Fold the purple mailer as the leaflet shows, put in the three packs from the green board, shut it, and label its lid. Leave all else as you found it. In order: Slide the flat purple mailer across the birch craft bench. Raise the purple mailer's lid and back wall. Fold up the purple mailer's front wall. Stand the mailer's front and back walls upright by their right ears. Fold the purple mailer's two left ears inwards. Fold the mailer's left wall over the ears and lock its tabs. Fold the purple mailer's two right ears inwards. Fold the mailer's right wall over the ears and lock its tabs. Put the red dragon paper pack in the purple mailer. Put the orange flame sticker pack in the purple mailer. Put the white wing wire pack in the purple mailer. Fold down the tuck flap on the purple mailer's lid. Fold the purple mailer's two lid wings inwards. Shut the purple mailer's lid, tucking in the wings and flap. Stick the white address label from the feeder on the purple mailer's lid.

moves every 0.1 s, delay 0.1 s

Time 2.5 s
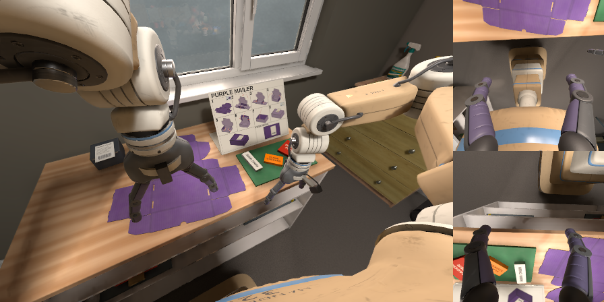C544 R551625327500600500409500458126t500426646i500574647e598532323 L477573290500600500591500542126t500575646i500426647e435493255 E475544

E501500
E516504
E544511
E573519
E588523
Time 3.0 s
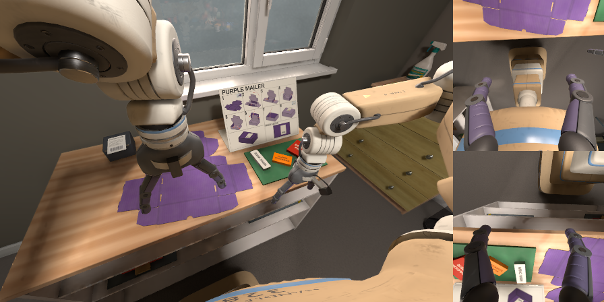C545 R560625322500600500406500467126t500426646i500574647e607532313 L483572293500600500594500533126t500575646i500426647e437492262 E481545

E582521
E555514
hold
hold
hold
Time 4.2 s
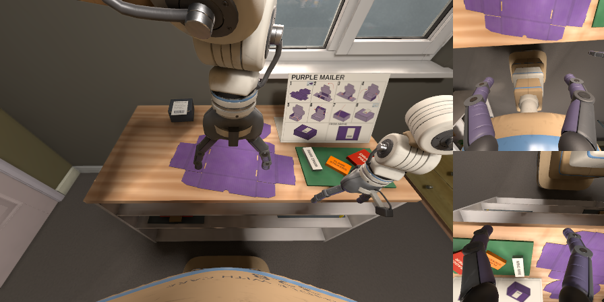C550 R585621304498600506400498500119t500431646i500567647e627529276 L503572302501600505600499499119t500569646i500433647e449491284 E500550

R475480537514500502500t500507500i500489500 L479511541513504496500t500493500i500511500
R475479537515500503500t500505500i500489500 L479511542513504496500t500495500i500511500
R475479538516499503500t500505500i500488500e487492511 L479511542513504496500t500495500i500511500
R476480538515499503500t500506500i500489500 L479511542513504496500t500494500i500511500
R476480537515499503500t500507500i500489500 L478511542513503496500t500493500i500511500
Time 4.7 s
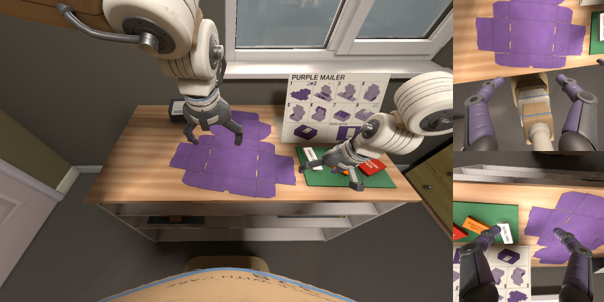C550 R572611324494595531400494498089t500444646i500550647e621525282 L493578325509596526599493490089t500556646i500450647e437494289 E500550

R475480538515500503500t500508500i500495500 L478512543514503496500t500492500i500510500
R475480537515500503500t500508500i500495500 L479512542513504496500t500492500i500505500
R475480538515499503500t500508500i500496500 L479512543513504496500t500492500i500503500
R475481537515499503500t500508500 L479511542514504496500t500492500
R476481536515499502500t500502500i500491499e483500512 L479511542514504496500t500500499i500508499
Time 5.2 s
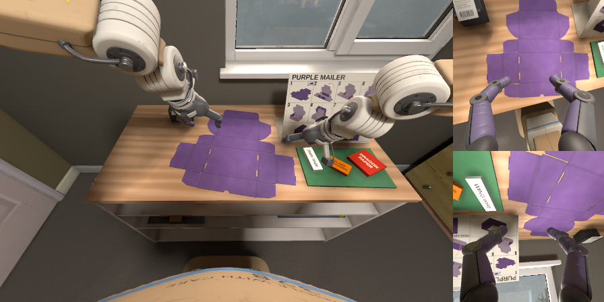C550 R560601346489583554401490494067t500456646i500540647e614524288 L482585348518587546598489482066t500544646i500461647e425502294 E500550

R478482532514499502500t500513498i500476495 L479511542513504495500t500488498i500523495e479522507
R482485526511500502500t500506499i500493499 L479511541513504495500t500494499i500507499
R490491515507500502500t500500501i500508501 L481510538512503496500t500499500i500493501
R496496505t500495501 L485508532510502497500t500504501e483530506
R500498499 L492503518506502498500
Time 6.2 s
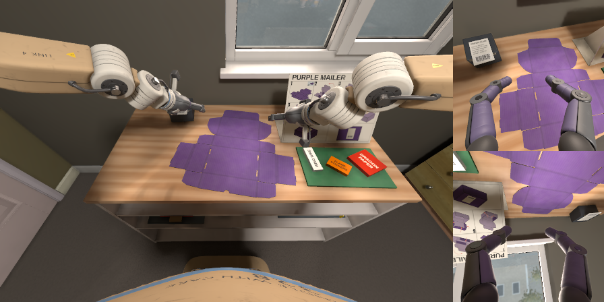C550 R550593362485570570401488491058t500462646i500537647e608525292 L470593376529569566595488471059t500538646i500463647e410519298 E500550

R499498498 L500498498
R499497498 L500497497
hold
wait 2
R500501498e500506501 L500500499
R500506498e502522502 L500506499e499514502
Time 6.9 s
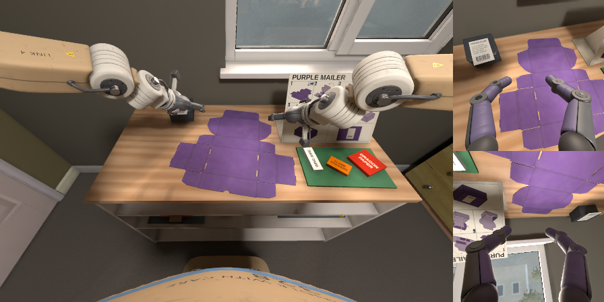C550 R550592362485570570401488491058t500462646i500537647e608524292 L470593376529569566595488471059t500538646i500463647e410518298 E500550

R500513499e504537502 L500514499e497525503
R500521499e503545502 L499521499e496532503
R500525499e502547502 L500525499500500500500e497535503
R499528498e501548502 L500528498e497536504
R500522499e500538502 L500522499e498529503
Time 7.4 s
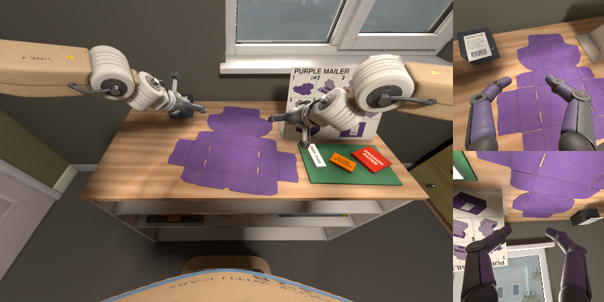C550 R550594361485570570401488491058t500462646i500537647e610534292 L470594375529570565595488471059t500538646i500463647e408522298 E500550

R500520499e500534502 L499520499e499527502
R500520498e499535502 L500520498e499528502
R499522499e498537502 L500522498e498531503
R499519499e498534502 L500519499e498528502
R499518499e498534502 L499518499e498528502
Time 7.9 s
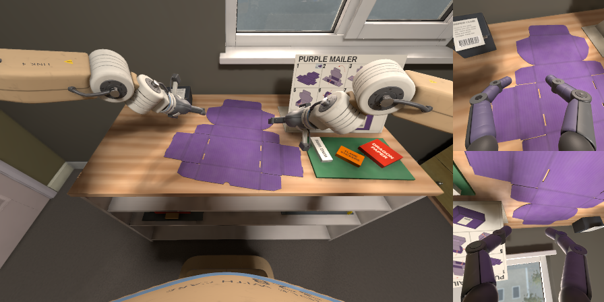C550 R550595360485570570401488491058t500462646i500537647e611542292 L470595374529570565595488471059t500538646i500463647e407526298 E500550

R500515498e497533503 L499516499e498527502
R500510499e496527503 L500510499e499522502
Re496516502 Le499512502
L500498498
R499497498
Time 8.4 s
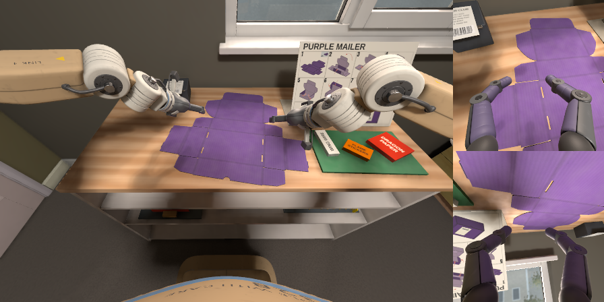C550 R550592358485570570401488491058t500462646i500537647e610546291 L470592372529570566595488471059t500538646i500463647e405527297 E500550

hold
hold
R494507511501498500500 L507504506501500499500
R487516524502496501500 L515510514503499498500
R483523534502494502500 L521515521504499498500
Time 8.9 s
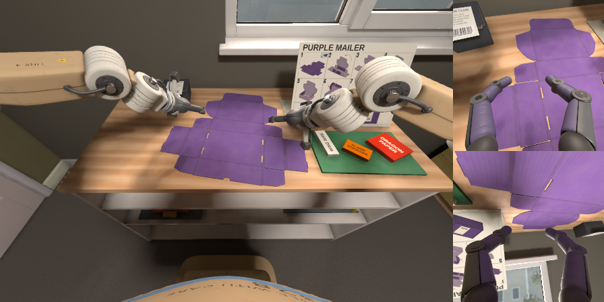C550 R549593360484569570401488490058t500462646i500537647e609548292 L471593374530569566595487471059t500538646i500463647e406528298 E500550

R482524537503493502500 L524517524505499497500
R484521535504493502500 L526518524505499497500
R486517530504494502500 L526518524505499497500
R492509517 L522515521505499497500
L518512516504499498500
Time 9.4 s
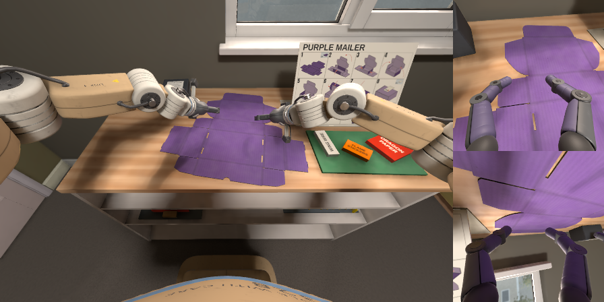C550 R540605378475566571403485479058t500462646i500537647e602556294 L484602386531563571595485472059t500538646i500463647e421539302 E500550

L510505508503500499500
hold
R499499499
hold
L499499499
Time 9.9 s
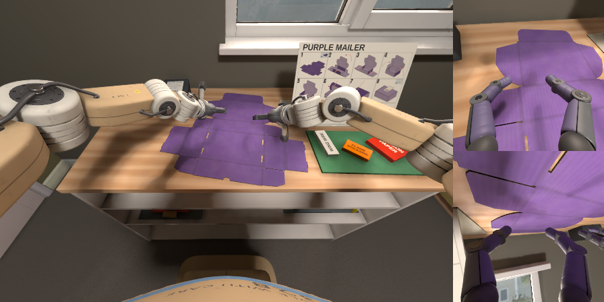C550 R539606380474565571404485478058t500462646i500537647e601557294 L489606391532560573594484471059t500538646i500463647e428544302 E500550

hold
R499504501 L500504500
R497514504 L502514503
R497520505 L502520504
R497518502 L501519502
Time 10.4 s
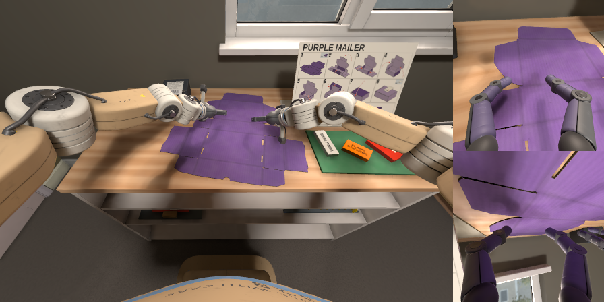C550 R539611382474565571404485478058t500462646i500537647e600559294 L490610393532560573594484471059t500538646i500463647e430546302 E500550

R496512498 L498512496
R493504494500499500500 L493505488500499500500
R489504490499498500500 L487502482500498500500
R485504487499497500500 L483502477500497500500
R482504485499497500500 L481502474499497499500
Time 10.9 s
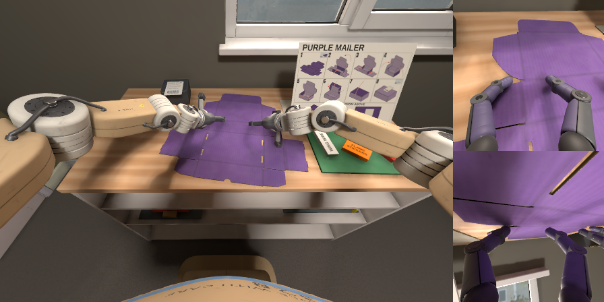C550 R536614381473565571404486477061t500460646i500537647e598561294 L487614389531559575595485473057t500538646i500465646e428549302 E500550

R480504484498497501500t500503500 L480501472499497499500i500496501
R480503484498497501500t500504500 L480501471499497500500
R480504484498496501500 L480501471499497500500i500495501
R482504486t500505500e494501502 L483502474498497500500i500495501
R485503487499497502500 L485502478i500494501
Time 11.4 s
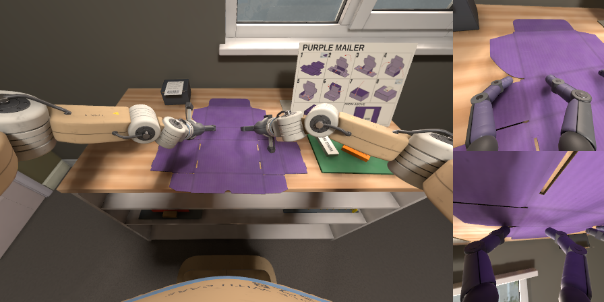C550 R527614374470565570405487472061t500459646i500537647e596563295 L477614375527559576596485478057t500538646i500465646e412546300 E500550

R489503490t500506500 L490502485499498500500
R494503494 L495502492
Rt500505500 Li500493501
Li500493500
hold
R498497496t500500499i500504500 L497497499498501498500i500493500
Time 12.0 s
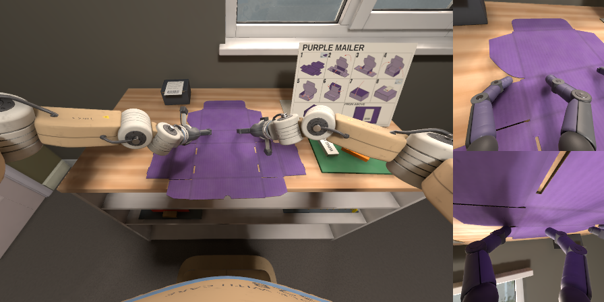C550 R524614372469564570406486470059t500462646i500537647e595563295 L474614371525559577597485480057t500538646i500464647e408546299 E500550

R497485495498499500500t500499500 L495488500497504496500
R497477486499497497500 L491484503496506493500i500494501
R495479468500492492500t500497500 L488486505495510489500i500501500
R494488456500489489500t500497500 L486490506495512487500i500504500
R493493452500489488500 L486491507495513487500i500505500
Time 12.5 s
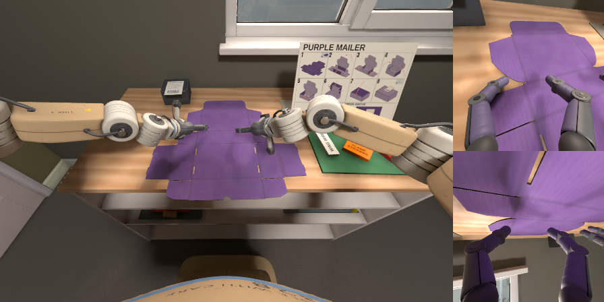C550 R522608365468567567407491465064t500461646i500541647e597559295 L471610372537560571593475473064t500538646i500458647e400543296 E500550

R493495450500488487500e492488506 L485492508494513487500i500503500
R493495450500488486500e487483510 L485493509494513487500
R493495451500488486500e479473512 L487498508495512488500
R493495451500488486500e473460514 L490506508497508491500
R493495450500488486500e466451514 L494508506498505495500
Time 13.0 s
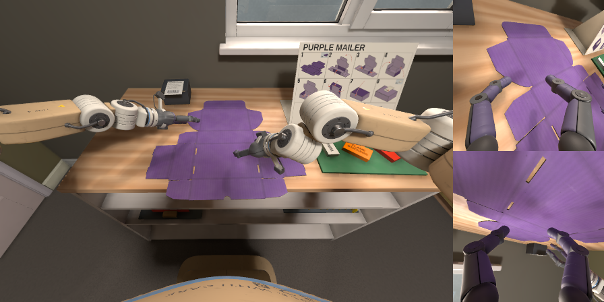C550 R519605340470573561417512446066t500458646i500541647e593551299 L465607376565555553576452457059t500538646i500462647e394546292 E500550

R494496451499488486500e459448510
R494497452499489486500e450449502 L501500499
R495501454500490487500e446456497 L501499498
R497508464500492490500e455470494
R501518478e469490495
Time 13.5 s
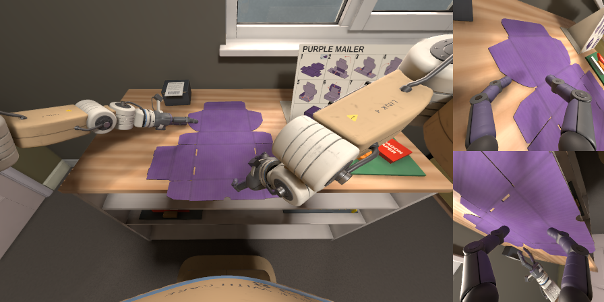C550 R515605315475579556435529430066t500458646i500541647e569527302 L463610378569552549572448454059t500538646i500462647e397549294 E500550

R501517491499499498500e485500498
R502514497e495504500
R501509499e498501500
R501507499e498501500
R502507499500500499500 L503499505
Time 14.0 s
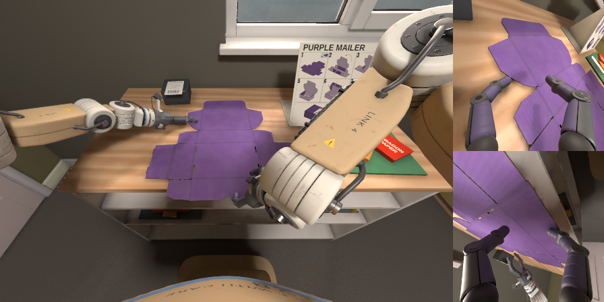C550 R515612310477580555439532427065t500458646i500540646e559523300 L463610378569553549572448455059t500538646i500462647e397549294 E500550

Ri500503501 L509499514
L514498521
R503502500i500504502 L517498524
Ri500505502 L519498523
L520498520
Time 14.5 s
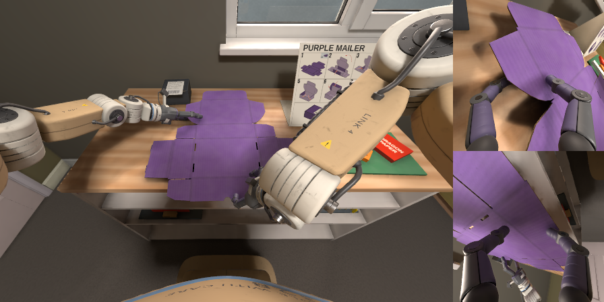C550 R515613310477581554439531427064t500458646i500539646e559523301 L467610385570553549572447455060t500538646i500462647e409551298 E500550

R502498499e498497499 L516497514
R502491499i500505501e496487496 L509497506
R501488501500500502500i500505501 L503496501
R500490505499499509500 L500495498
R500495509498498515500i500499500 L501496498
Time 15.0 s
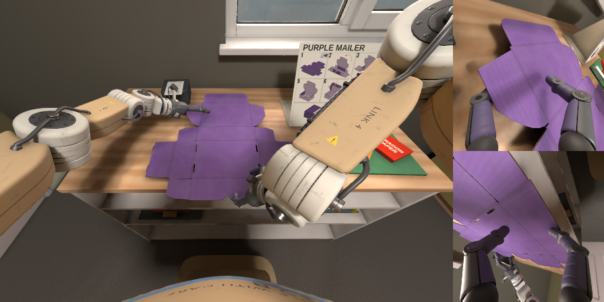C550 R515611310476581554439531427069t500458646i500544647e560519300 L474610393570553549572447455060t500538646i500462647e425555301 E500550

R501499511498498518500i500497499 L502496498
R501501512498498519500 Li500501500
R502502512498498519500
R502503513499499517500
R502507512500499512500 Li500501499
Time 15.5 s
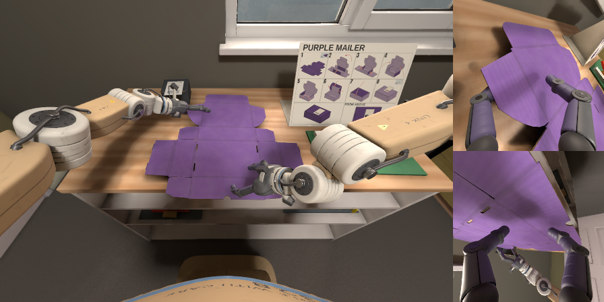C550 R514611316451572549435508424067t500458646i500542647e598538298 L474609394569553549572448455059t500538646i500462647e425555301 E500550

R501512509501499507500
R500514506
R499511503 L498490495500502498500
R500508501 L497477491500505494500
L496464488500508491500
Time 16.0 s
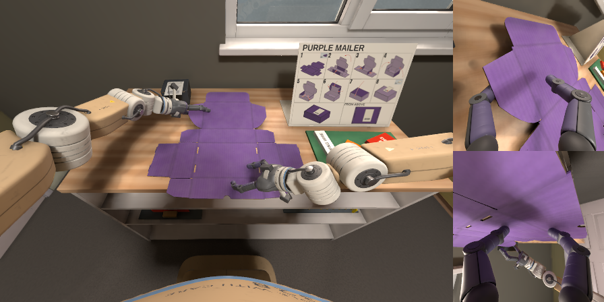C550 R514615321443565549435500424067t500459646i500542646e609551291 L474608394570552549571447454059t500538646i500462646e424554301 E500550

R500507500499500499500i500499501 L495456485500511488500
Rt500498501 L495453480501512487500i500501501
Ri500498502 L495455472501512487500
L495459465501512487500
L495465460500513487500i500505500
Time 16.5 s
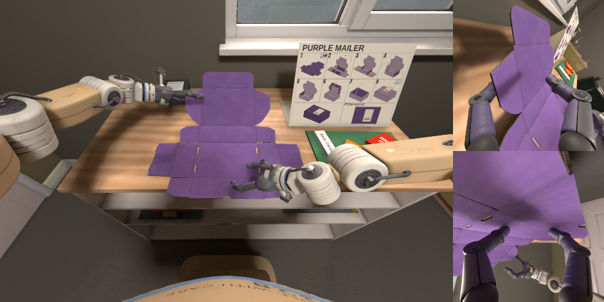C550 R514615321442565550435500424067t500459646i500543646e610551291 L473589386585538537552436444062t500538646i500460647e409547299 E500550

Ri500498501 L496470457500513487500i500506500
Rt500498501 L497475454500512487500i500507500
L497482451500511488500i500507499
L498490449500511489500i500507499
Rt500497500i500498501 L499497449500509490500i500506499
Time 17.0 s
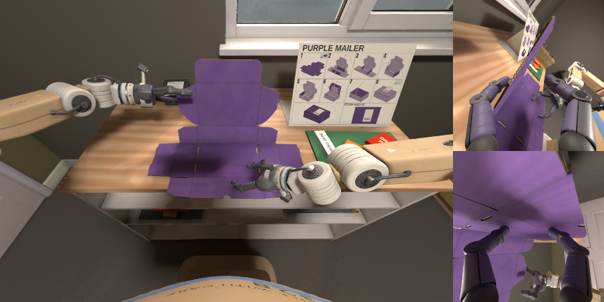C550 R514615321442565549435500424066t500459646i500542647e610551291 L470572362598515516522427435060t500538646i500461647e390547290 E500550

L499502449500508492500i500505499
L500508449500506494500
L502514451
L502520454
L502525459499501500500
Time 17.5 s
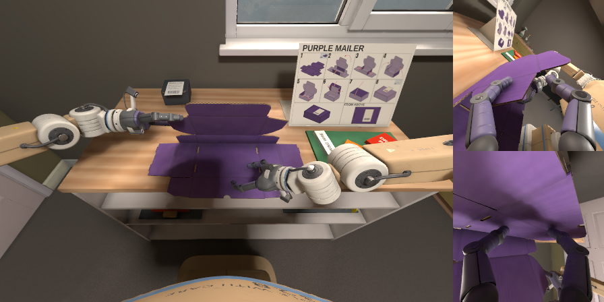C550 R514615321442565549435500424067t500458646i500541647e611551291 L470575335600503506506426433056t500538646i500465646e377552278 E500550

L502524468498501500500i500501501
L501522476496500500500i500500501
Rt500498501 L501516484496500500500i500499501
Li500499500
L501501498499501500500i500499500
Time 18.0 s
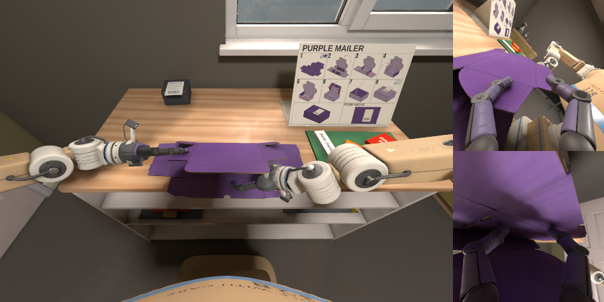C550 R514615321442565549435500424067t500458646i500541647e611551291 L471586320600503506506423436057t500538646i500465647e372556270 E500550

Li500499500
Li500498500
hold
hold
L500499502499502500500i500498500
Rt500497500 L500498505499504500500i500497500
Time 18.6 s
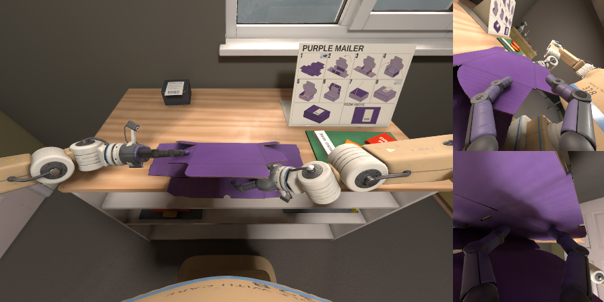C550 R514615321442565549435500424066t500458646i500541647e610551291 L471587320600503505505423436057t500538646i500464647e372556271 E500550

hold
L501499502500501500500
Li500496500
hold
hold
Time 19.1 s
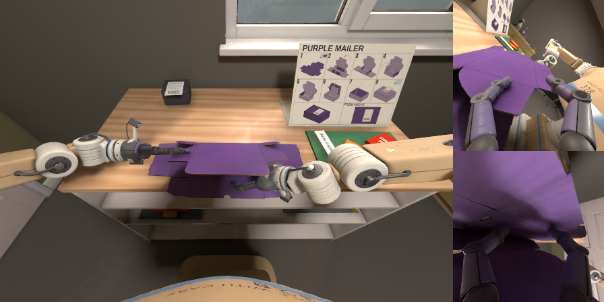C550 R514615321442565549435500424067t500458646i500541647e610551291 L471587321600503501503423437057t500538646i500464647e374556273 E500550

L500498501
L500489510501500500500i500496500
Rt500497501 L501479521503500500500
L501472532503500500500
L501469539503500500500
L500473544
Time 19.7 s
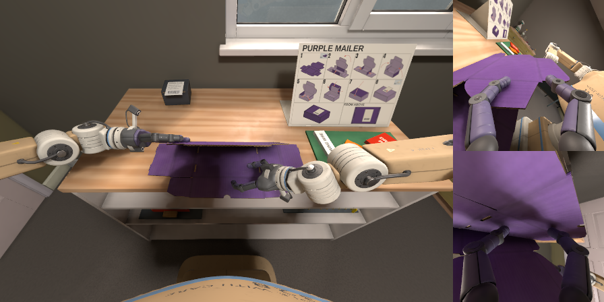C550 R514615321442565549435500424066t500458646i500541647e610551291 L471580330600503501503425434061t500538646i500460647e376554277 E500550

L499479547501498501500i500501500
L496487549500495504500
L492493548500493507500t500507500i500495500
L486498540497492509500t500519500i500483500
L481500530493491511500t500525500i500476500
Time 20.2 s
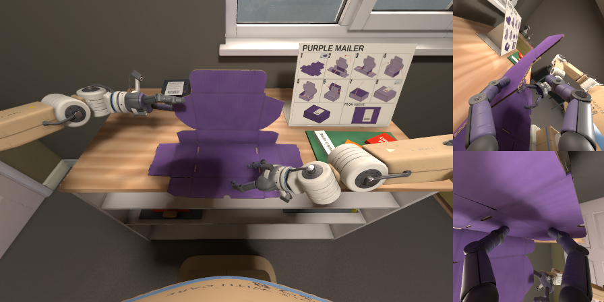C550 R514615321442565549435500424067t500458646i500541647e610551291 L469571354600508506510426434063t500540646i500459647e388550289 E500550

L478502519489491511500
L479503510488491511500t500510499
L487506501488492512500
L496507494489491513500t500501500
Rt500497500 L504507488491491514500
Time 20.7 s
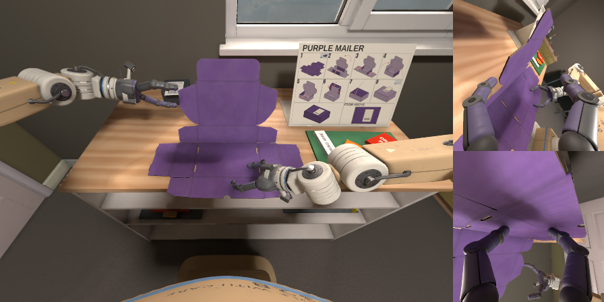C550 R514615321442565549435500424066t500458646i500541647e610551291 L459573364594529517534419451112t500565646i500436647e389540290 E500550

L511508483492491515500
L514508481493491515500
Rt500497500 L515508481493491515500
L516508482493491515500
Ri500499500 L517510483493492516500
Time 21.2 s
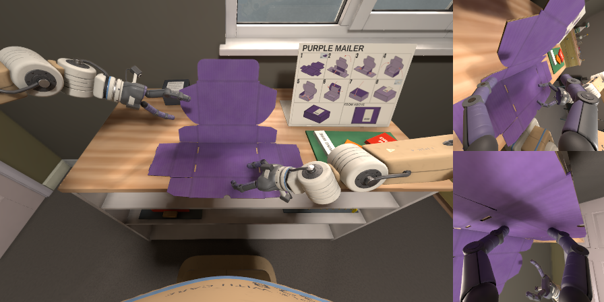C550 R514615321442565549435500424067t500458646i500541647e610551291 L464579356580555526561426471113t500565646i500436647e384530286 E500550

L518511485493493517500
L518511488494494517500
Rt500497501i500499501 L520513490495495518500
L521514493495497518500
L523515494495498518500
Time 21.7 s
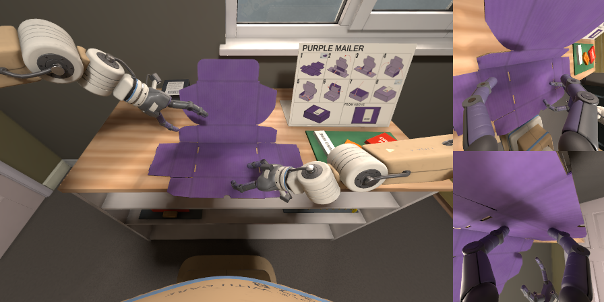C550 R514615321442565549435500424067t500458646i500542646e610551291 L472586349556579527583445488113t500565646i500436647e395520291 E500550

L522514495495498518500
L522515495495498518500
Rt500496501 L522515495495498518500
L522515495496498518500
L521517495496498518500
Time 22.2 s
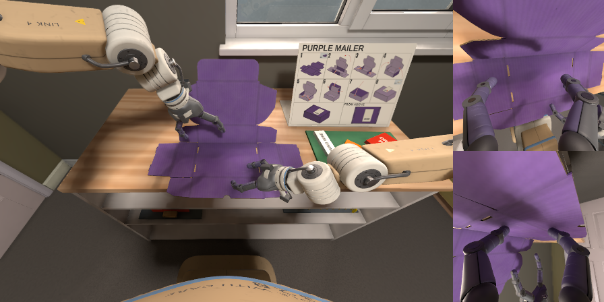C550 R514615321442565549435500424067t500459646i500542646e610551291 L483595347526595519597474495113t500565646i500436647e424514299 E500550

Ri500498501 L520524495496498516500
L518531496497498513500
L513533497499499508500
Ri500498501 L506529498
Rt500495500 L500522499
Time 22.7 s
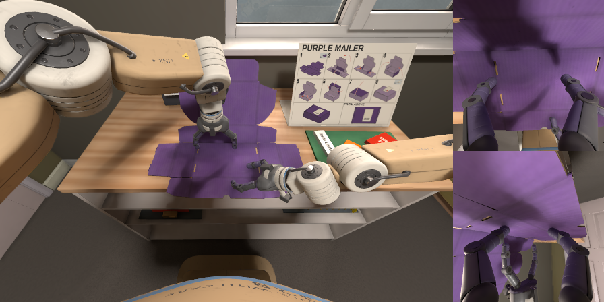C550 R514615321442565550435500424067t500459646i500542647e609551291 L492609345500599513600500499113t500565646i500436647e455523298 E500550

L499516499
Ri500498501 L500509500
hold
hold
R500497498501499498500 Li500502501
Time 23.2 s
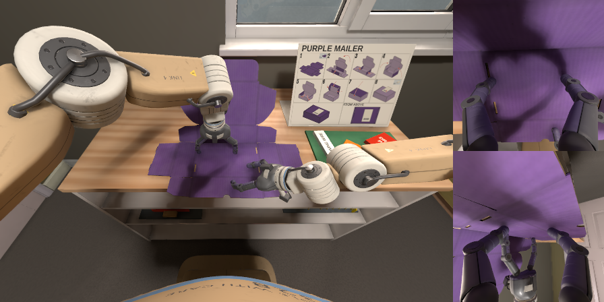C550 R514615322442565549435500424067t500458646i500541647e610552292 L493615346500599514600500499113t500565646i500434646e456527299 E500550

R499487494504498497500e498489504
R497485487509495497500t500501500e501497500
R497490479514493496500t500503500i500501500e507514493 L498508499t500501500
R498493476516492496500i500501499
R497494476516491497500t500502500 Li500503502
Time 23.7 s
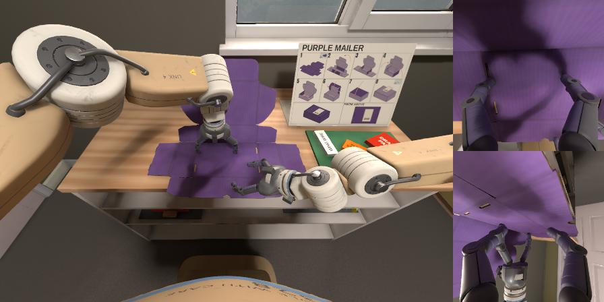C550 R514611316441561553440512421068t500456646i500540648e611552291 L493615345500599514600500499114t500565646i500434646e456526298 E500550

R497496477516491497500i500501499
R499501480515493497500 Lt500501501
R501513488511496498500 Li500504502
R501523498
R500517511
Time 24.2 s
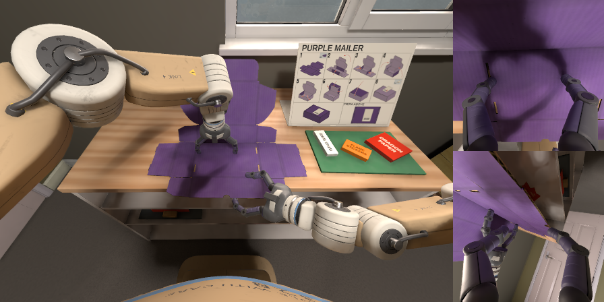C550 R513612306437551558453535419067t500457646i500541646e616576275 L492615345500599514600500499113t500565646i500435647e456526299 E500550

R499503519501500500500
R499486514
R500474507e503474517
R499469507e502466522
R499470512i500496500
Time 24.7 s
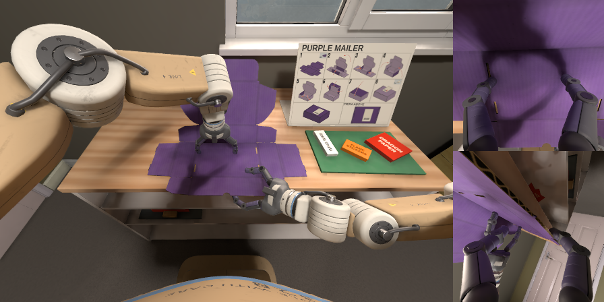C550 R513611312437550559453537420070t500458646i500544646e616572277 L492615345500599514600500499113t500565646i500435647e456526298 E500550

R499474517499502501500
R500478522498504501500i500494500 Li500504501
R501484527497506500500i500493500
R501491529497507500500i500492500
R501498530497509501500i500491500 Lt500500499
